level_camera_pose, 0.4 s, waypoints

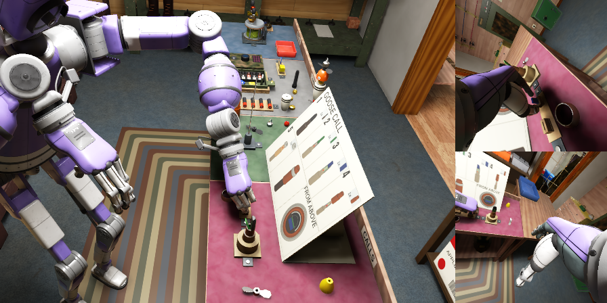R -190 521 463, 0 100 0, 87 0 -49, 96, tips 15 -12 123, 21 106 124, 4 106 125, -13 107 122. L 102 771 644, 42 90 -5, -2 7 100, 12, tips 15 -27 125, 16 -66 126, 6 -44 74, -10 -40 66. Base. Camera 808, 5 67 74, 100 -7 0
R452630366500600500587500451096t500500500i500500500m500500500r500500500 L526693411542590495498507600012t500500500i500500500m500500500r500500500 B500500500

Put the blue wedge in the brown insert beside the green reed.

L526693411542590494500507600003t500494500i500506500r500500499 B499500500
